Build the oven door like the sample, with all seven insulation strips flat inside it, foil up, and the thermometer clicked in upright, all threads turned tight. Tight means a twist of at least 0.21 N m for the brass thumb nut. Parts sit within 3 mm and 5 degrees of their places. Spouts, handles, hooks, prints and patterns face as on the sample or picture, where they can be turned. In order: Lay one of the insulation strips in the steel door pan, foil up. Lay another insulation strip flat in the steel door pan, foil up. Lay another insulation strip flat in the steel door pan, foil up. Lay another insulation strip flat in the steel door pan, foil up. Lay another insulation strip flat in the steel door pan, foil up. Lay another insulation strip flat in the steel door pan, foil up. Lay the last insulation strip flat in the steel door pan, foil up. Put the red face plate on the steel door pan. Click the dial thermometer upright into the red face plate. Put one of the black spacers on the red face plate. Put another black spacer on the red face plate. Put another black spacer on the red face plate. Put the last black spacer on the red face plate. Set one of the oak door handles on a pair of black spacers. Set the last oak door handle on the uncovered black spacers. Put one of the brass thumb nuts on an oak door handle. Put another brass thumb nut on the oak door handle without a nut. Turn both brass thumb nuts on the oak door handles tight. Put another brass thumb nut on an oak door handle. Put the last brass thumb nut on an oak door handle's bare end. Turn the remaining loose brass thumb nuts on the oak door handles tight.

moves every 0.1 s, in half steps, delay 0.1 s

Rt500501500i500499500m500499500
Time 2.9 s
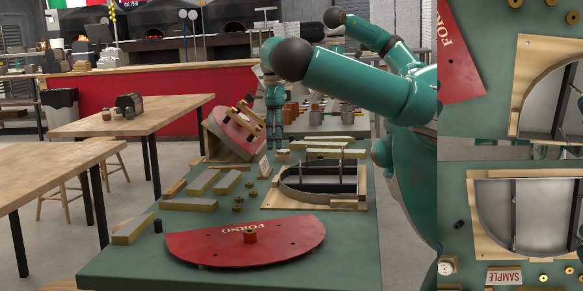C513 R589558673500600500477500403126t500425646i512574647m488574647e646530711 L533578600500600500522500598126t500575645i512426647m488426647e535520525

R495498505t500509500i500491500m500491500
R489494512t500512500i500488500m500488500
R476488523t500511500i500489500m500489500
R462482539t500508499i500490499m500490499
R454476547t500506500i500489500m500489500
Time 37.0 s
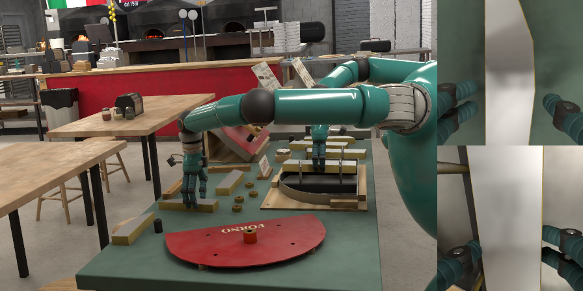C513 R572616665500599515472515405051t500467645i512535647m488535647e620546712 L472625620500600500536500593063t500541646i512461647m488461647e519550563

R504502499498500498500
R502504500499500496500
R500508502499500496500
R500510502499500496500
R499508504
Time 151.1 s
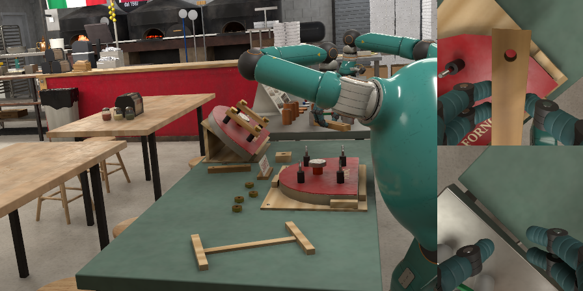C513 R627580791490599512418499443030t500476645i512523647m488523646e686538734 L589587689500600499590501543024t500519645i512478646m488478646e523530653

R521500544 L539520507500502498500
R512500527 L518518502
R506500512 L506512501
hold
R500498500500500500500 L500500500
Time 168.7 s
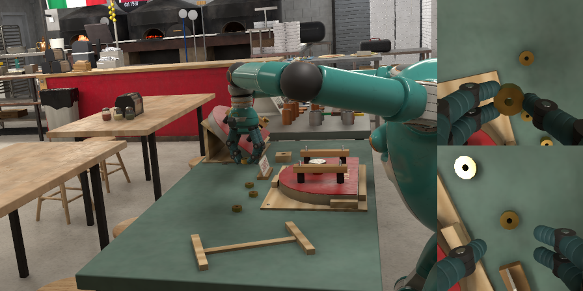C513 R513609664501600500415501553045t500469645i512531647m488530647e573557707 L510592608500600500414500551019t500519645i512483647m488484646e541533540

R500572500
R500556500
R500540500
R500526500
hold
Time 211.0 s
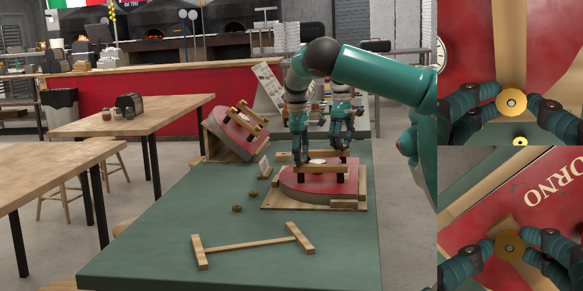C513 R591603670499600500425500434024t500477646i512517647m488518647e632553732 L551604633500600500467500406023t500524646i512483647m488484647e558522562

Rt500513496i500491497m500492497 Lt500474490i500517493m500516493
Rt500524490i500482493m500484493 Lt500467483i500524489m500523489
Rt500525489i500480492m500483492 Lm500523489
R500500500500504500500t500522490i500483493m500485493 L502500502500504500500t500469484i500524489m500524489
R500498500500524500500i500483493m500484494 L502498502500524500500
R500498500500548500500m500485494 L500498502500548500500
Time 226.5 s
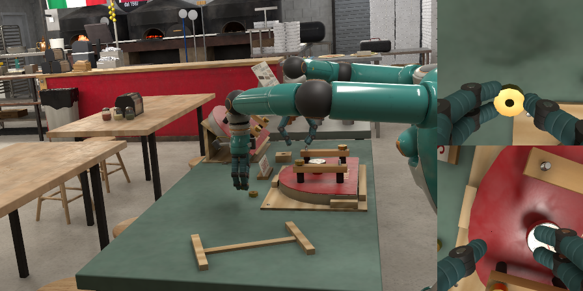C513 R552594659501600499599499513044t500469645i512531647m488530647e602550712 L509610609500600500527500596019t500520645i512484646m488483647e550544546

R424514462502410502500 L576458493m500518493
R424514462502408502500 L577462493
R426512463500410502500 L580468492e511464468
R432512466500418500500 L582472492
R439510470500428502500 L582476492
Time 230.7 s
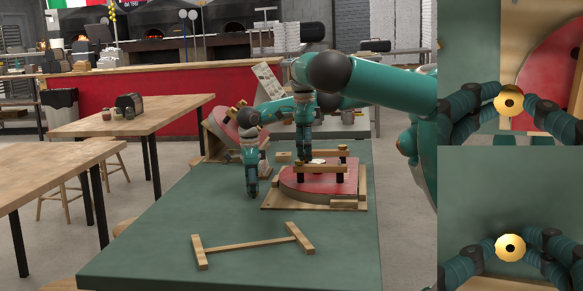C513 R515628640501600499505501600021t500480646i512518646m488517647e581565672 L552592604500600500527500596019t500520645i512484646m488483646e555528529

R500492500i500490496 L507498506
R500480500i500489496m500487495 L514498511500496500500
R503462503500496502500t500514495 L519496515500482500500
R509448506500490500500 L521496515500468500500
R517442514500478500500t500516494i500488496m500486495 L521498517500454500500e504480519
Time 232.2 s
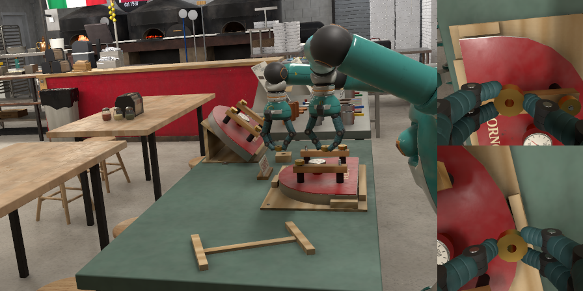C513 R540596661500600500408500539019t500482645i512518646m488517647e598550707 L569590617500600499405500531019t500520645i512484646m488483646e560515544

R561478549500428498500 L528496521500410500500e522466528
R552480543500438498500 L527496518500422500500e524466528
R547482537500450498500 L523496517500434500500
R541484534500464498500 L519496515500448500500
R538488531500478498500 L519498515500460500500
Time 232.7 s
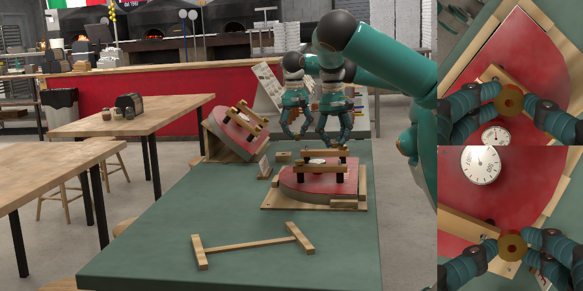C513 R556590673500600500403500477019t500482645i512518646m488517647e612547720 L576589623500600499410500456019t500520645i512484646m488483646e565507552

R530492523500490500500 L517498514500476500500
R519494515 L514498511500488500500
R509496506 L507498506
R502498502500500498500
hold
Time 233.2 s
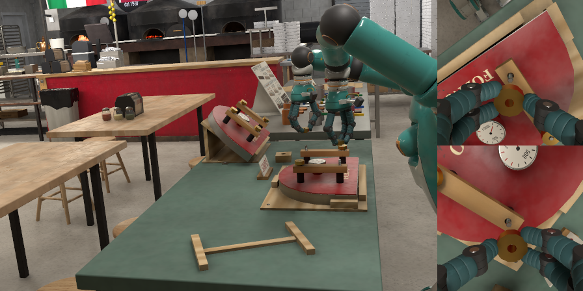C513 R563587679500600500406500467019t500482645i512518646m488517647e619546725 L580589626500600499422500438019t500520645i512484646m488483646e567504556

hold
R502508498 L500508500
R502518498 L500518498502500498500
R502532500500498502500 L500532498
R504542501 L500540498502500498500
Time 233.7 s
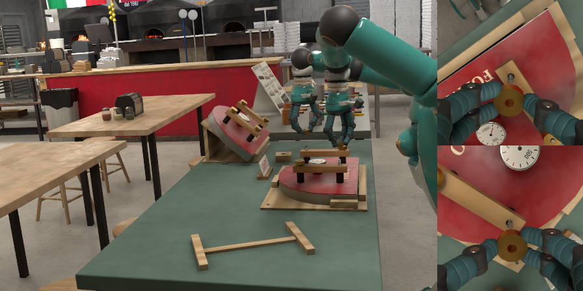C513 R563590679500600500406500467019t500482645i512518646m488517647e619548725 L580591625501600500422501438019t500520645i512484646m488483646e566506556

R504540501500498502500 L500538498
R502530500 L500530498
R500520498 L500522498
R500516500 L500516500
R500514500 L500512500
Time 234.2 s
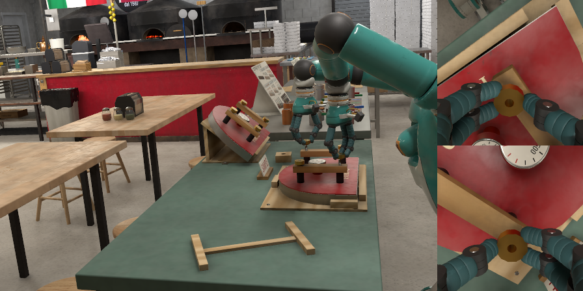C513 R564598679499600500406499466019t500482645i512518646m488517647e621551726 L580599625501600501422502438019t500520645i512484646m488483646e564509558

R500510500 L500510500
R500506500 L500506500
hold
hold
hold
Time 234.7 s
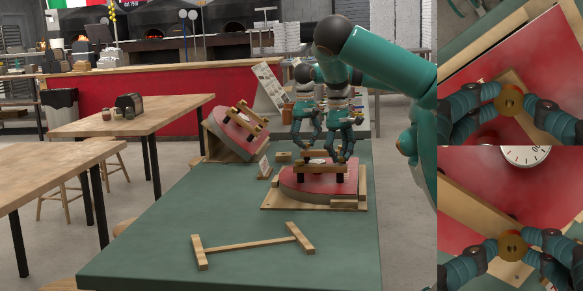C513 R564601679499600500406499466019t500482645i512518646m488517647e621552726 L580602625501600501421501438019t500520645i512484646m488483646e564510558

R500502500 L500504500
R500506500 L500508500498500500500
R500506500 L500508500
R500504500500504500500 L500504500500504500500
R500502500500524502500 L500504500500524500500
R500502500500550500500 L500504500500548500500
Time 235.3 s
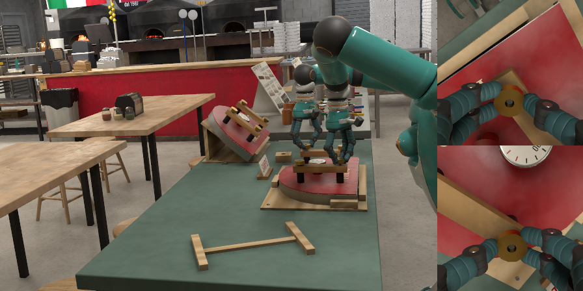C513 R564602679499600500406499467019t500482645i512518646m488517646e621552726 L580603625501600501421501439019t500520645i512484646m488483646e564511559

R498502500500580500500 L500502500500578500500
R498502500500602500500 L500502500500602500500
R498502500500612500500e498492500 L500504500500612500500e484528498
R498502500500614500500 L500504502500614500500
R498502500500616500500 L500502502500614500500
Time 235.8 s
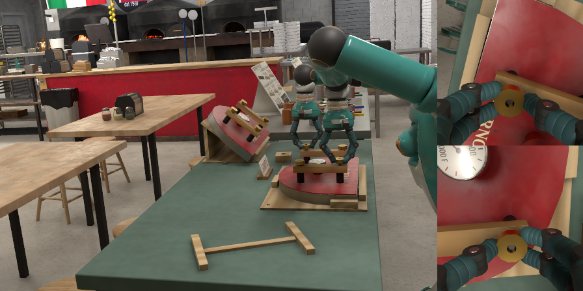C513 R564602679499600501409499541018t500482645i512518646m488517646e620552726 L580603625502600500400502508019t500520645i512485646m488483646e560517558

R498502500500616500500 L500502502500614500500
R496502501500616502500 L500504502500614500500
R496502501500616502500 L502502502500614500500e492522506
R498502502498616500500 L502502502500614500500
R498502502498616500500e502492500 L502504502500614500500
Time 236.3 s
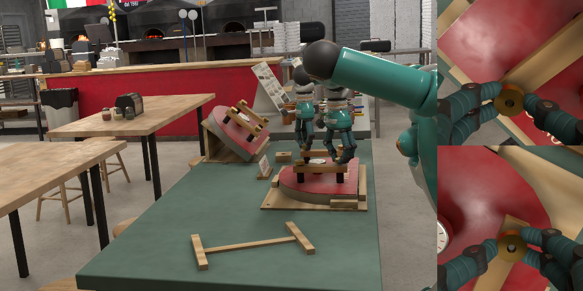C513 R563602678500600501504499600018t500482645i512518646m488517646e619551726 L580603626501600498467503594019t500520645i512484646m488483646e556525558

R498502502500616500500 L502502502500614500500
R498502502500616500500 L502502502500614500500
R497502503500616500500 L502504500500616500500e494520501
R497502503500616500500 L502502500500616500500
R497502503500616500500 L502502500500614500500
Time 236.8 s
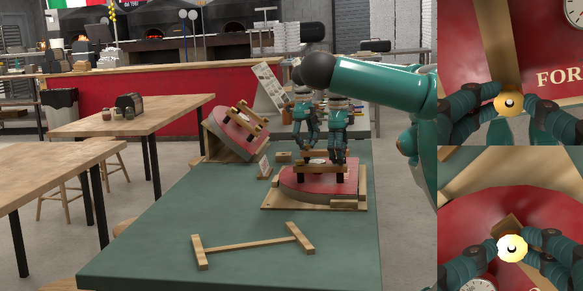C513 R563602679501600500584499554018t500482645i512518646m488517646e620550726 L581603626499600497558503582019t500520645i512484646m488483646e555530558

R499502504500614500500 L502502500500614500500e494520499
R499502504500614500500e507490504 L502502500500614500500
R499502504500616500500 L502502500500614498500
R500502502500616500500 L502502500500614498500
R500502502500616500500 L502502500500614500500e495514495
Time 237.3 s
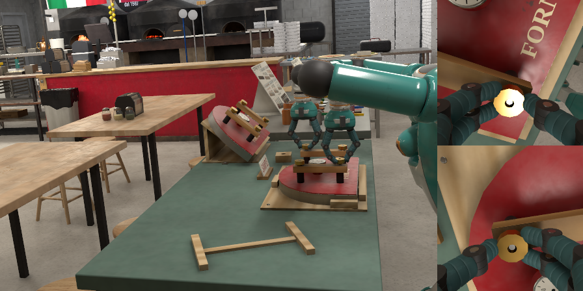C513 R563602679501600499582499442018t500482645i512518646m488517646e621548726 L581603626499600499598501480019t500520645i512485646m488483646e553536556

R502502502500616500500 L502504500500614500500
R502502502500616500500 L502502500500614500500
R500502502500614500500e504490501 L500502498500614500500
R500502500500610500500 L500504498500610500500
R500502500500592500500 L500502500498590500500e498512500
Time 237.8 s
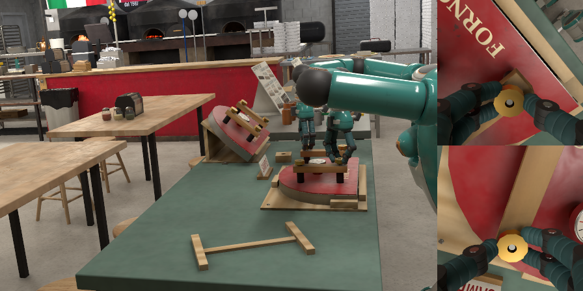C513 R563602679500600499499499400018t500482645i512518646m488517646e621547726 L581603625499600501541502409019t500520645i512485646m488483646e552539555

R500502500500568500500 L500502500498566500500
R500502502500536500500 L500504500500536500500
R500502502500512500500
hold
hold
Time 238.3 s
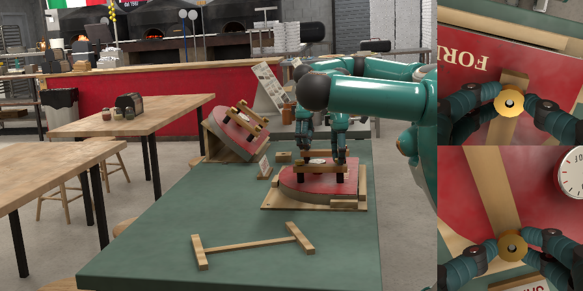C513 R563602679499600499449499414018t500482645i512518646m488517646e622546727 L581603625500600502491502400019t500520645i512485646m488483646e551541555

Rt500510496i500492497m500491497 L500502500t500490497i500508498m500509497
R500500502t500499500i500499500m500499500 L500500500t500499500i500501500m500501500
R500498502t500499500i500501500m500501500 L500498500t500501500i500499500m500499500
R500496502502496500500t500498500i500502500m500503500 L500498500498496500500t500502500i500497500m500497500
R498494500500478500500t500497500i500503500m500504500 L500496500500478500500t500503500i500496500m500497500
R497492497500456500500t500494500i500506500m500507500 L500492502500454500500t500506500i500491500m500493500
R498494498500428500500i500506500m500507500 L500494502500426498500e502484498
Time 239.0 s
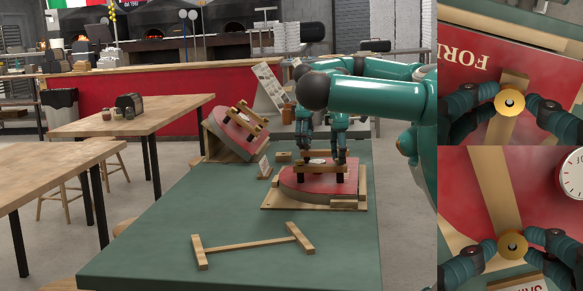C513 R563601679499600499455499411025t500479645i512521646m488520647e622546726 L581603625500600501497501400025t500523645i512481646m488479647e551541555

R498498500502402502500t500496500i500504500m500504500 L500498502500404498500t500503500
R500500500502392502500 L500500500500394498500
R500502498502390500500 L500500500500392498500e504484501
R500502498502390500500 L498500500500392498500
R500500500500388500500e500500500 L498500500500392498500e504480499
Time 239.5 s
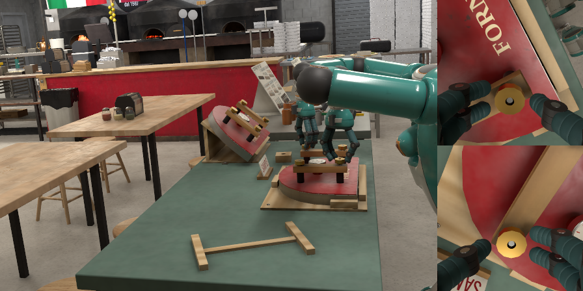C513 R563601679499600499539500408036t500473645i512527646m488526647e621547726 L581602626500600501574501433037t500527645i512474647m488474647e552537555

R500500500500390500500 L500500500500392498500
R500500500502390500500 L500500500500392498500
R500500500502388500500 L500500500500392498500e506482501
R500500500502388500500 L500500500500392498500
R500500500500390502500 L500500500500394498500
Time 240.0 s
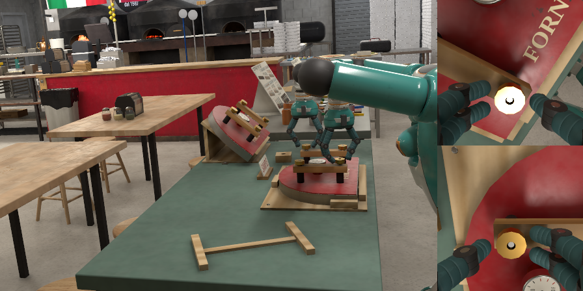C513 R563601679500600499599500486036t500473645i512527646m488526647e621548726 L581602626500600501596500527037t500527645i512474647m488473647e553532555

R502502500500390500500 L500502498500394498500e506482501
R500500502502390500500e498500500 L500500500500392500500
R500500500502390500500 L502498500500392498500
R500498500500390502500 L502498500500392498500
R500502500500390500500 L500502500498392498500e509476504
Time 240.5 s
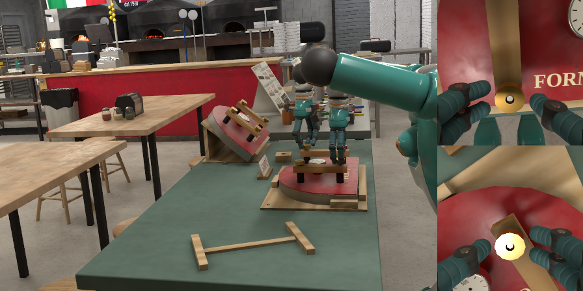C513 R563601679500600500555501584036t500473645i512527646m488526647e621550726 L581601626500600501519499598037t500527645i512474647m488473647e555526556

R500500500502390500500 L500500500498392498500
R500500500502390500500 L500500500500394500500
R500502500500390500500 L500502500500394500500
R500500500500390500500 L500500500500392500500e512474503
R500500500500390500500 L500498500500392498500
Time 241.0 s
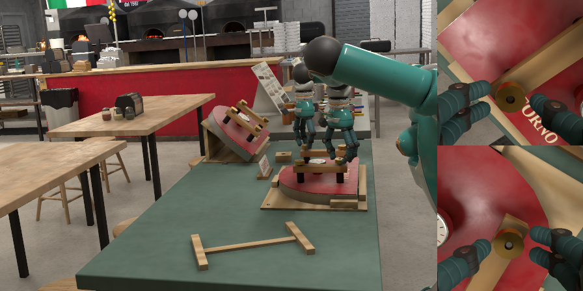C513 R563601679500600500466500594036t500473645i512527646m488526647e620551726 L581602625500600500435500576037t500527645i512474647m488473647e558521557

R500500500500388500500e500498500 L500500500498394498500e517470508
R500500500500390500500 L500500500498392500500
R500500500502390500500 L502500500500392500500
R500502500502390500500 L502502500500394500500
R498504500500392500500 L500504500500396500500
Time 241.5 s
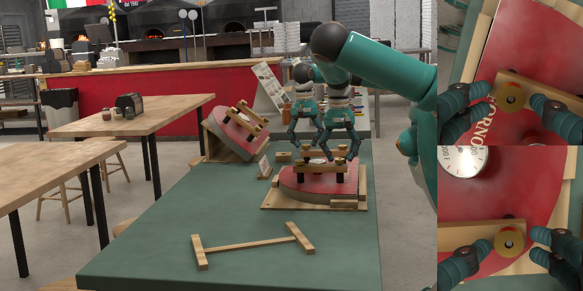C513 R563601679500600500402500519036t500473645i512527646m488526647e620552726 L581602626500600500401500485037t500527645i512474647m488473647e562513559

R500506500500412500500 L498506500500414500500
R500506500500436500500 L500506500500438500500
R500504500500466500500 L500504500500468500500
L500502500500490500500
R500502500
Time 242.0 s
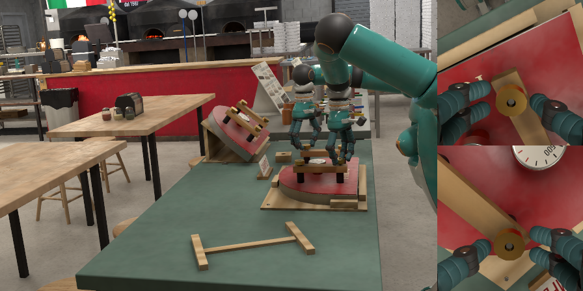C513 R563602679500600500413500451036t500473645i512527646m488526647e620554726 L580603626500600500432499426037t500527645i512474647m488473647e565509561

hold
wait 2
Rt500504501i500496501m500494500 Lt500496500i500505500m500506500
Ri500496501
Rt500504500i500495500 Lt500496500i500505500
Rt500506500i500494500m500494500 Lt500496500i500505500m500506500
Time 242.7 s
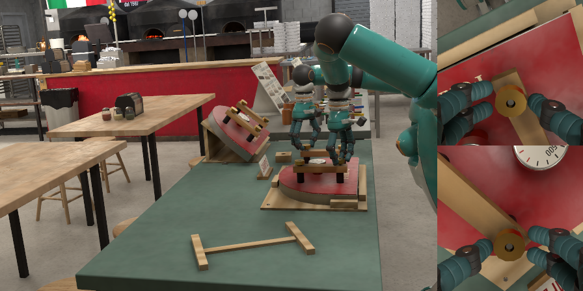C513 R563602679500600500413500451030t500476646i512524647m488522647e620554726 L580603625500600499432499426031t500525645i512477647m488477647e565509561

Rt500506500i500494500m500494500 Lt500496500i500505500m500506500
Rt500500499i500494500m500494500 Lt500499500i500505500m500506500
Rt500499499i500494499m500499499 Lt500501500i500505500m500501499
Rt500503499i500498499m500498499 Li500505500m500500499
Rt500513497i500494498m500493498 Li500502500
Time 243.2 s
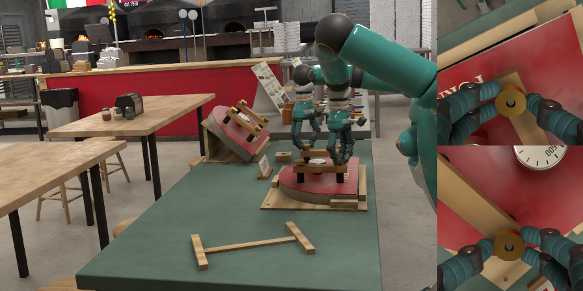C513 R563602679500600500413500451023t500477646i512517647m488517647e620554726 L580603625500600500432499426024t500523646i512484647m488481647e565509561

Rt500520493i500489495m500487495 L500500500t500492498i500505498m500508498
Rm500488496 Lt500487496i500509497m500512497
Rt500517494i500488496 Lt500490497i500507497m500509498
R498498500500512500500t500517493m500487495 L500500500500510500500t500488496i500508497m500510497
R498498500500536500500t500519492i500486495m500486495e500492500 L500500500500532500500t500486495i500509496m500511496
R498500500500566500500t500521491i500485494m500485494 L498500500500560500500i500510496m500512496e491514496
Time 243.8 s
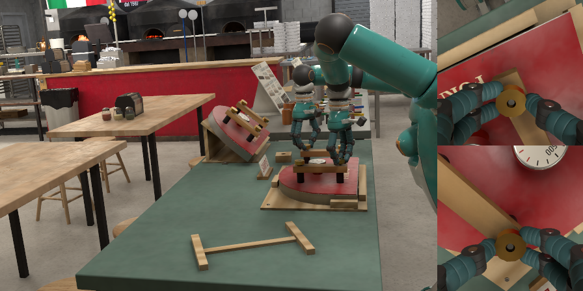C513 R563602679500600500409500457019t500480645i512517647m488516646e620553726 L580603625500600499428499431020t500522645i512485646m488484647e564510560

R500498500500592500500t500522491i500484494m500484494 L498500500500586500500
R498498500500604500500 L500500500500602500500t500486495
R498500500500608500500t500520492i500486495m500486495 L500500500500608500500
R498498500500610502500t500517494i500488496m500489496 L500500500500608500500
R498498500500612502500t500520492i500487495m500487495e502492500 L500500502500608500500e486522497
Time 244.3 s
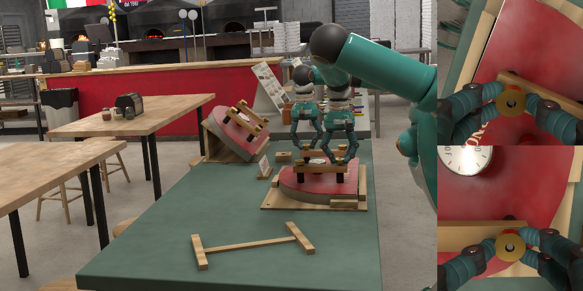C513 R563602679500600500410500543019t500480646i512516646m488515646e620553726 L581603625500600500400500509020t500521645i512486646m488484647e560517558

R498500500498612500500t500522491i500485494m500485494 L500500502500608500500t500485494i500510496m500512495
R498500500498610500500t500523490 L500500502500608500500t500484494i500511496m500513495
R498500502500610500500 L500500502500608500500t500482493i500513495m500515494
R498498502500610500500 L500500502500608500500t500480491i500515494m500516493
R498498502500610500500e500490500 L502500502500608500500e492518498
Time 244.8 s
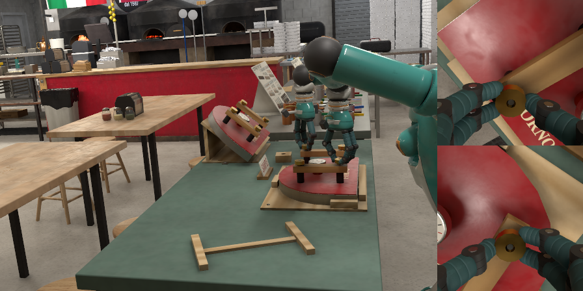C513 R563602679500600500481500598018t500480646i512516646m488515646e620552726 L580603625500600499446501584019t500521645i512485646m488484646e557523557

R498500502500610500500 L502500502500606500500
R498500502500612500500 L502500500500608500500t500481492m500517493
R498500502500612500500 L502500500500608500500
R498500502500612500500 L502500500500608500500e494518499
R497498503500610500500 L502500500500608500500
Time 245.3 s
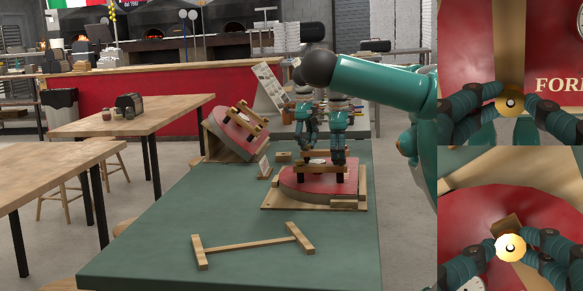C513 R563602679500600500574500567018t500480646i512516647m488515646e620551726 L580603625500600499542501591019t500520645i512486646m488484646e555529556

R499500504500610500500 L502500500500608500500
R500500502502612500500 L502500500500608500500
R500500502502612500500 L502500500498608500500e496514501
R500500502500610500500e502490500 L502500500498608500500
R502498502500610500500i500483493m500484493 L502498500500608500500
